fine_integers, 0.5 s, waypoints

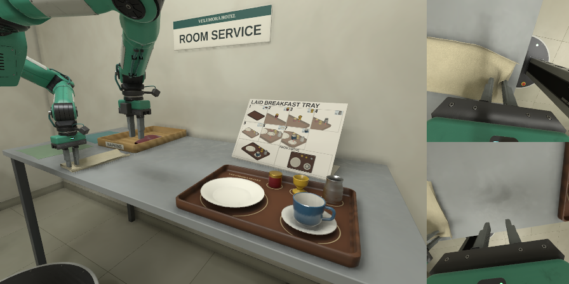R 342 -368 161, 0 1 -100, 0 -100 -1, 35. L 264 -63 21, -1 0 -100, -100 -1 1, 20. Base. Camera -182 -993 335, 83 49 -25, 51 -86 0
34186,-36792,16149,-31336,33,-36,3473,26355,-6287,2077,22231,-22081,-57,2000,0,0,0

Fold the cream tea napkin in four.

34187,-36793,16150,-31337,34,-36,3473,27261,-6843,3925,22221,-22072,-29,3398,5,-14,0
